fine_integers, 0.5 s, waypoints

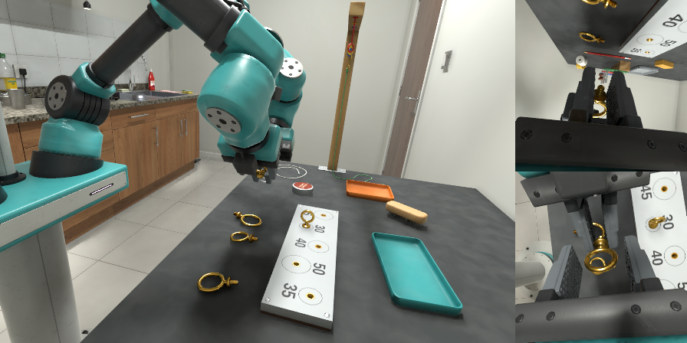R 640 6 162, 1 71 -71, 100 0 1, 49. L 640 43 134, 0 -71 -71, 100 0 0, 16. Camera 773 -498 331, -24 91 -33, 96 28 6
63986,650,16217,-17560,-17674,-7424,4936,63991,4269,13389,17567,17615,-7277,1637

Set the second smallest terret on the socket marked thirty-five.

63945,881,15882,-17565,-17674,-7420,936,63968,4289,13339,17568,17616,-7281,17
